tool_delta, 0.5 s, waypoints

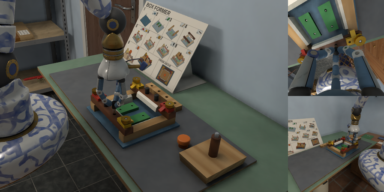R -76 494 792, 0 100 -3, -31 -2 -95, 10, tips 0 -12 145, 12 6 146, -12 6 146. Base. Camera 609, 2 51 86, 100 -3 0

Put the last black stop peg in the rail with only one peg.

R500499513500500500490t500510495i482494491m517493490 B500500500
